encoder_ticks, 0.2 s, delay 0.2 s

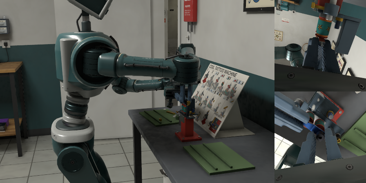R joints 85 26 -83 102 -93 96 -156, 434 -67 1019, 0 0 -100, 77 -63 0, 18. L joints 35 34 -49 100 -65 47 -68, 433 -23 1006, 1 -99 -17, 100 1 0, 9. Torso joints 443. Base. Camera -25 -1442 1379, 17 96 -22, 98 -18 -3
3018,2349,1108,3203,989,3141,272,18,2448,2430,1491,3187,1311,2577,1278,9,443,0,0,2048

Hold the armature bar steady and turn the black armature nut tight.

3018,2344,1109,3197,988,3147,400,0,2448,2430,1492,3188,1311,2577,1278,6,443,0,0,2048
